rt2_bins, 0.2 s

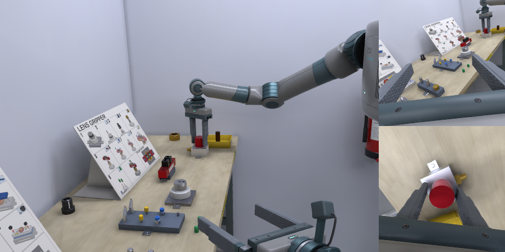R 675 -502 62, 0 0 -100, 75 -66 0, 60. L 578 428 200, 56 -83 -7, -83 -55 -11, 128. Base. Camera 615 1039 551, 7 -96 -26, -100 -6 -5

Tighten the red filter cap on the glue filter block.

0 128 128 128 128 128 188 135 128 128 128 128 128 128 0 128 128 128
